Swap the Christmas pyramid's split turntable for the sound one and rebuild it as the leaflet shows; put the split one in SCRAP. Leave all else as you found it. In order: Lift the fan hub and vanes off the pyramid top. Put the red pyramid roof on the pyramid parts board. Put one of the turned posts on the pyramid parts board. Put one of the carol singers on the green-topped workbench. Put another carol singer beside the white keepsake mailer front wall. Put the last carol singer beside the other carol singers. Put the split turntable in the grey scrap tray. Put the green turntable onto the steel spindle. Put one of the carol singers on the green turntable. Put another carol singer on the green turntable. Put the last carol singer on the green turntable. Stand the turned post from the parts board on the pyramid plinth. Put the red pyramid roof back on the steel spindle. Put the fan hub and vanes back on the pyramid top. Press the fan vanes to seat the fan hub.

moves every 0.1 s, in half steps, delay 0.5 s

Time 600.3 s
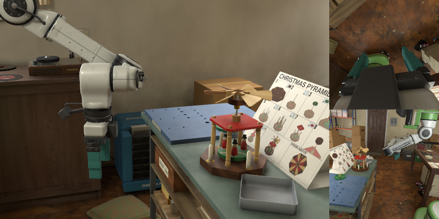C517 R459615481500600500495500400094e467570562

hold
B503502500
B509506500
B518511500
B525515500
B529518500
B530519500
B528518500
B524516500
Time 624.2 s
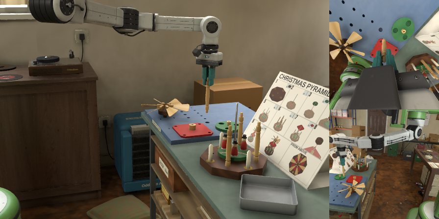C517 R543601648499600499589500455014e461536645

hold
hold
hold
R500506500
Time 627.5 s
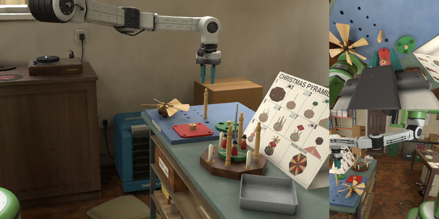C517 R544598651500600501597500477030e462534645

R508514379500470500500e539514468
R508518381500470500500e541514464
R508520381498470500500e542518460
R506524383498470500500e544524453
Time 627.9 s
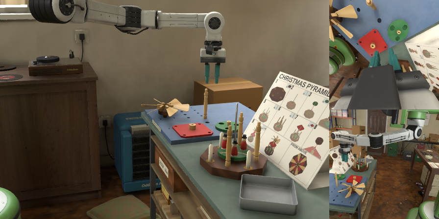C517 R546595626500600500600500499026e465535643

R506528383500470500500e543524449
R508532383500472500500e543524444
R509536385498472500500e542526440
R508538395500474500500e538526438
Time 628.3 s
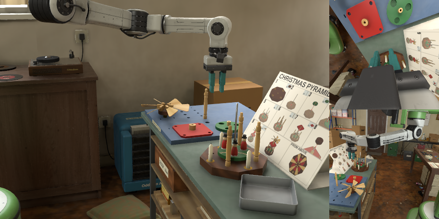C517 R547598600500600500598500521026e473538636

R505538409500476500500e530526443
R504534437500484498500e520520460
R502526464500492498500
R501514486
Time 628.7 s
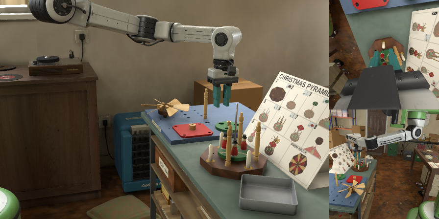C517 R549605575500600500591500541026e482543624

hold
R500500500498500500500
R500498500
R500500500
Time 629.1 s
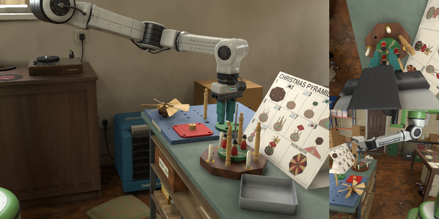C517 R550613561500600501585500552026e487548614

R500508500
R498518500
R498532500
R498542502
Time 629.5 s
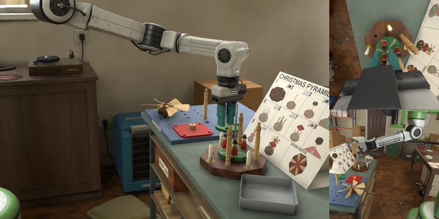C517 R550613561500600500585500552026e487548614

R500538500
R500526500500500500474
hold
hold
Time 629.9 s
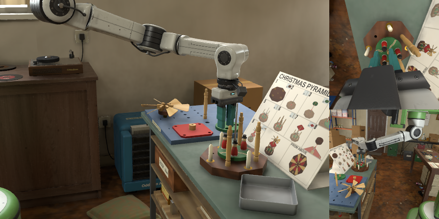C517 R550617561500600500585500552026e487550613

R500500500
hold
hold
hold
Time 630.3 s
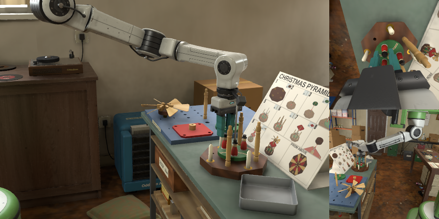C517 R550623561499600500585501552026e486553612

hold
R500496500
R500484500
R498466502e503478510
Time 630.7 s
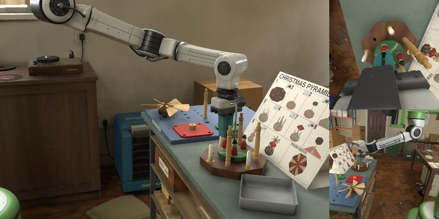C517 R550623561500600500585500552010e486554612

R497438510500506500500e502466520
R494416521500514500500e499456530
R486420540500530500500
R478442560500544500500
R470484579500558502500
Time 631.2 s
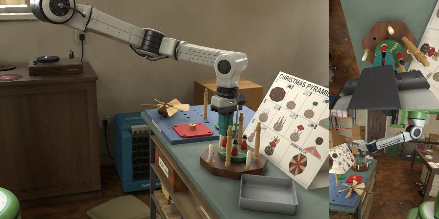C517 R550620561500600500585500552010e486552613

R467522592500568502500e448500561
R467554592500568500500e445510556
R470572585500562500500
R473586571502554500500
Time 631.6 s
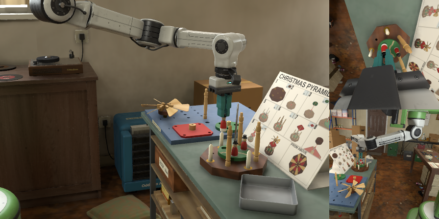C517 R547604569500600500594500534010e483544622

R478590558502544500500
R484578540500530500500
R490560523500518500500e486522499
R497542512
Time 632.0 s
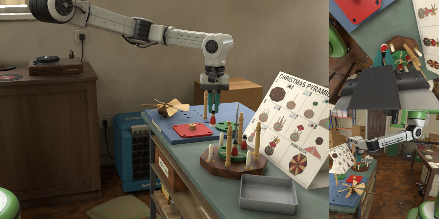C517 R540614588500600500599500487010e472546633

R498528504
R500512500500502500500
hold
hold
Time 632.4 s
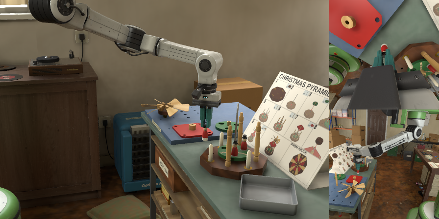C517 R537630597500600500593500463010e466553635

R500500500500498500516
hold
R500500500500500500500
hold
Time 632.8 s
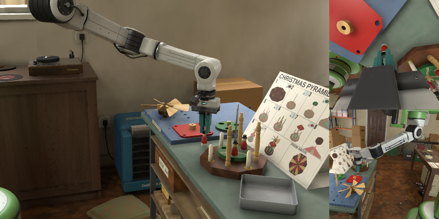C517 R537634598500600500592500462010e466555634

hold
hold
R500496500
R500484498
R504464496500502500500
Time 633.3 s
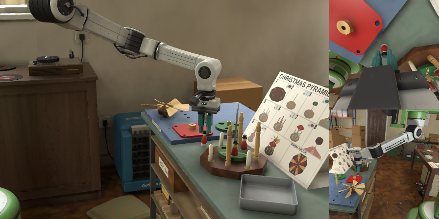C517 R537634598500600500592500462026e466555634

R511434485500510500500
R519408472500518500500e526448503
R530396457500530500500e543436492
R541396446500538500500
R550406433500546500500
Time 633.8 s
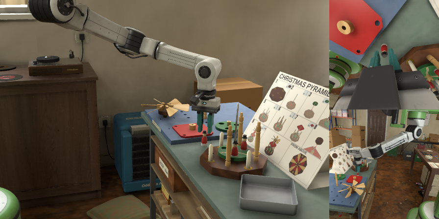C517 R537632597500600500592500462026e466553635

R557416426500550500500
R562430415500556500500
R566450411500560500500e570462417
R566486411500560500500e561480410
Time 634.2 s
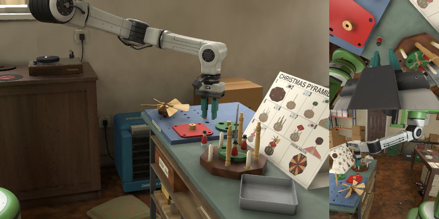C517 R542613591500600500585500447026e474541633

R560522420500554500500e549502409
R542562442500540500500e535524422
R527586465500526498500
R513578487500512498500
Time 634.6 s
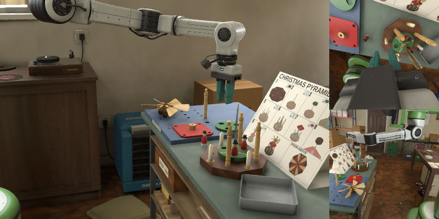C517 R554596574500600500558500419026e489533619

R504554496
R500526500
hold
hold
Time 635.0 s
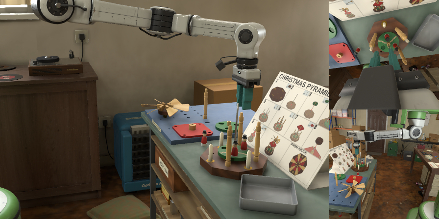C517 R565603559499600500527500404026e497536602

hold
R500510502
R500520500
R500534500
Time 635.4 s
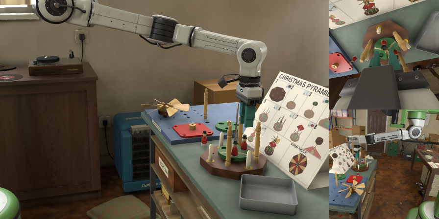C517 R566613558500600500524500403026e497540599

R500542500
R500538500
R500526500502502500474
R500512500
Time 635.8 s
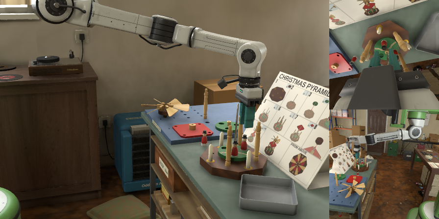C517 R566614558500600500524500403026e496541599

R500504500500500500500
hold
R500498500
hold
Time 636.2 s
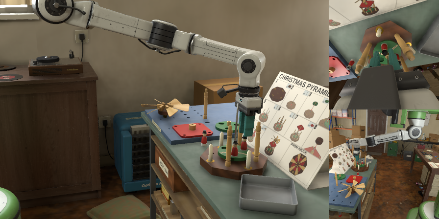C517 R566622558500600500524500403026e496545597

hold
hold
R500496500
R500484500
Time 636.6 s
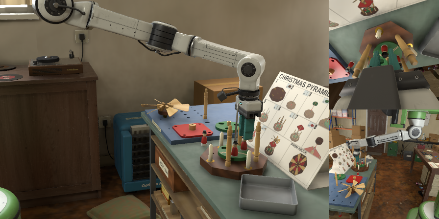C517 R566623558500600500524500403017e496545596

R500466500
R500436500e502464520
R500408500e504448524
R498388500e504440524
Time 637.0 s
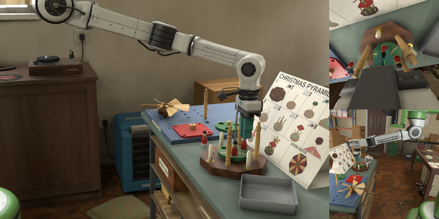C517 R567623558500600500524500403010e496545596

R498384500e504440520
R494396503500504500500e504446518
R487418507500510500500
R468458517500522502500
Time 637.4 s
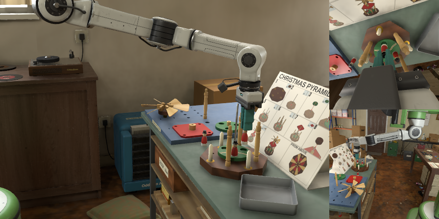C517 R567610558500600500524500403010e497538600

R449500531500536502500
R434538543500550500500
R424562546500556500500e449534575
R422578544500556502500e446540568
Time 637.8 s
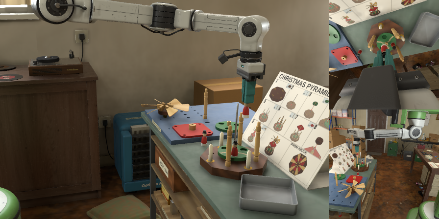C517 R565589559500600500520500402010e497527605

R426584544500554502500e446542560
R428588543500552502500e445542554
R430590541500550500500e446542546
R435592539500548500500e448540539
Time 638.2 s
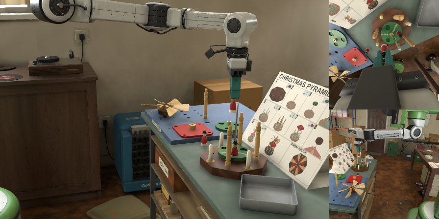C517 R552595567501600500487500401010e489531619

R439592536500544502500
R453580529500534502500
R466562519500524500500
R481544510500514500500
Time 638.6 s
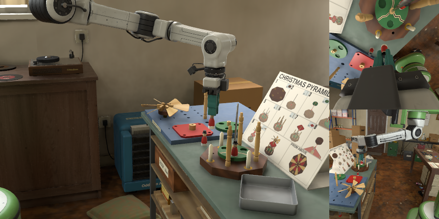C517 R537613576500600500450500413010e477540631

R492528505500506500500
R498514502
hold
hold
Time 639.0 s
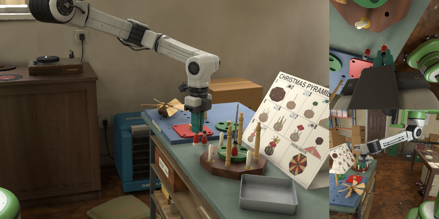C517 R527630582500600500430500429010e469548636

R500502502500500500516
hold
hold
R500500500
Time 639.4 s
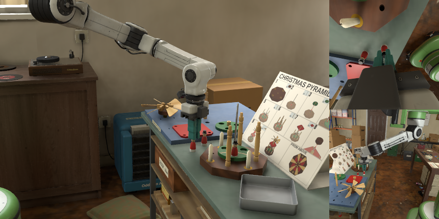C517 R526634582500600500428500431010e468550635

hold
hold
R500492498
R497480494
R498460480500508500500
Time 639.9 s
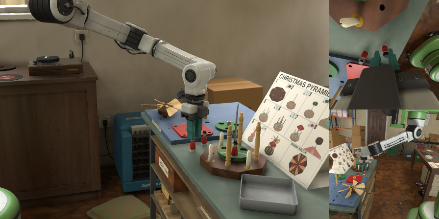C517 R526634583500600500427499431026e467550635

R498442456500522500500e527462493
R501434430500536500500
R509434411500546500500
R527442403500556500500
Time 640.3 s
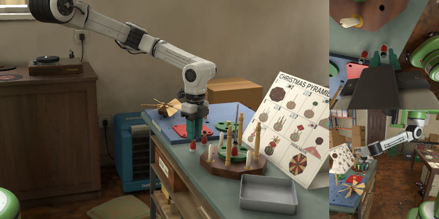C517 R525632582500600500427500431026e468550636

R545450403500564500500
R566458413500568500500e572466418
R583468425500568500500
R593482445500564500500
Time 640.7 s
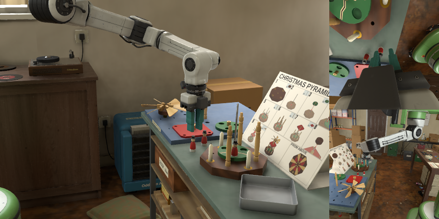C517 R526619569500600500413500450026e476542631

R593496463500556500500
R576510480500540498500
R548520493500522498500
R522520500500510498500
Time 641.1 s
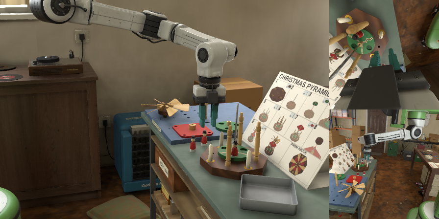C517 R539610550500600500400500496026e491536615

hold
R502502502
hold
hold
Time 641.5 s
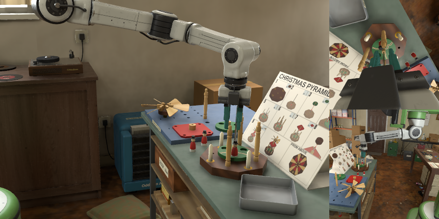C517 R555612545499600500404499527026e497537601

R500508500
R500520500
R500534498e499512492
R498542500
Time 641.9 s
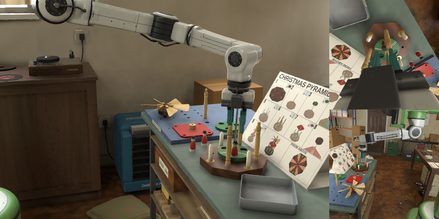C517 R556613545500600500404500528026e497538600

R498536500
R500526500500500500474
R500512500
hold
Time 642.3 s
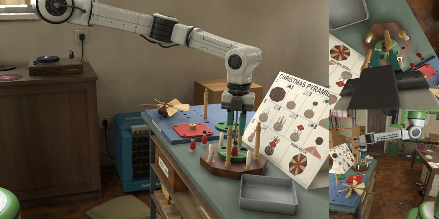C517 R556617545500600500404500528026e497539599

hold
hold
hold
R500496500
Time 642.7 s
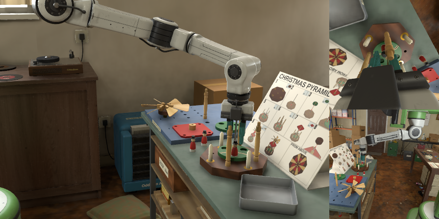C517 R556623545500600500404500528026e497542598

R500484500
R496464500500498500500
R484434506500494500500
R469412515500488500500e493448549
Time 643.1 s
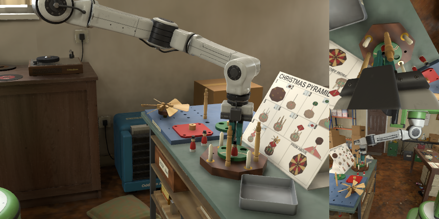C517 R556623545500600500404500528010e497542598

R447416531500476500500
R429440551500464502500
R427482574498454502500
R437518591498448502500e438514588
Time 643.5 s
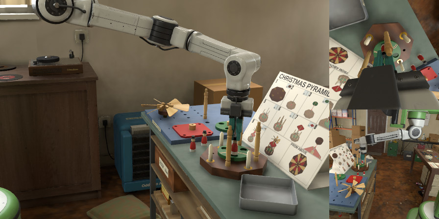C517 R554613546500600500403500525010e496539601

R456552599500448502500e439526574
R477572597500452502500e447536553
R497586587500460502500e455546535
R508590576500468500500e468548517
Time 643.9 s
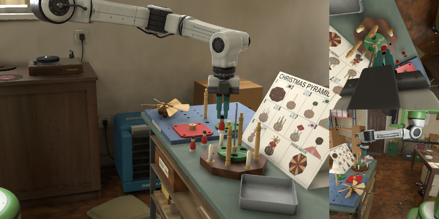C517 R542603555501600500400501503010e489532618

R510584555502478500500
R510568535502488498500
R506546518500494498500
R501530508
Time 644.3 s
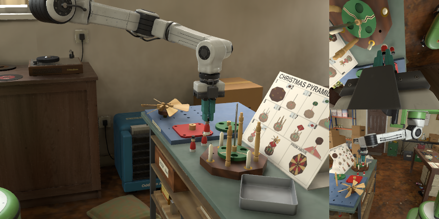C517 R536617575499600500405499468010e478540630

R500514502
hold
hold
R500502500500500500516
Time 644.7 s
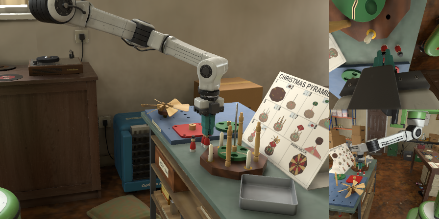C517 R538632584500600500409500458010e475548630

hold
hold
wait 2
R500500498
R500492498
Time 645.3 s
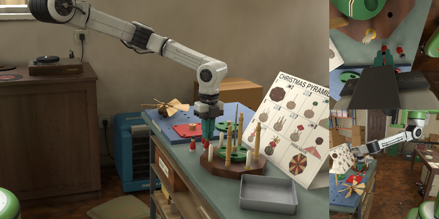C517 R538634584500600500409500458010e474549630

R500476496
R498452482493492495500
R496428458481482490500e481478528
R501426434468468481506
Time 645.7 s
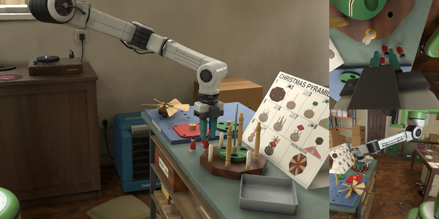C517 R538634584500600500409500458026e475549630

R515442412457456470500
R535466404452448461500
R556484412453444454500
R573502428459446452500
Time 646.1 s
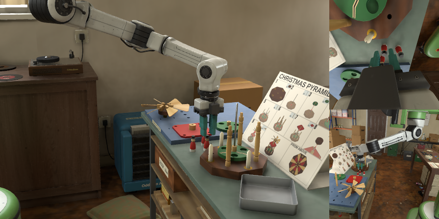C517 R538627581502600496411500454026e473546633

R583516448465452451500
R571524467476462460500
R547528485487476475500
R523522494495490486500
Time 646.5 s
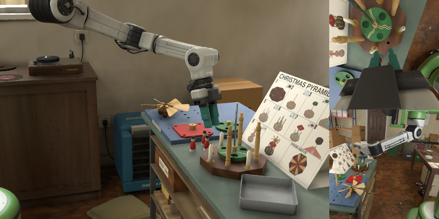C517 R543617564531591472431501428031e464557635

R510512499499496494500
hold
hold
hold
